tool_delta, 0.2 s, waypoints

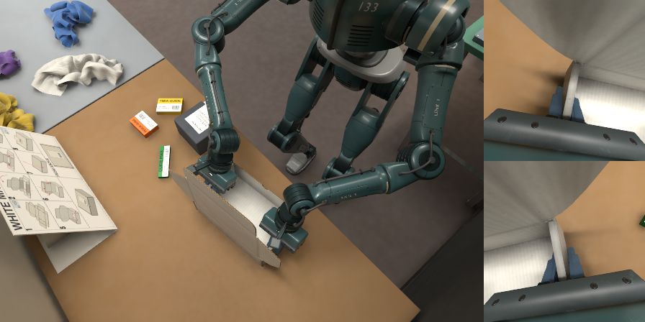R -159 980 420, -31 88 -35, -74 1 67, 16. L 17 981 258, -30 89 -34, -75 0 66, 9. Base. Camera 1001, -6 88 48, 100 7 0

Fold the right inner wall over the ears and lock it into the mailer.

R504501485499502501512 L501499503500503500495 B500500500
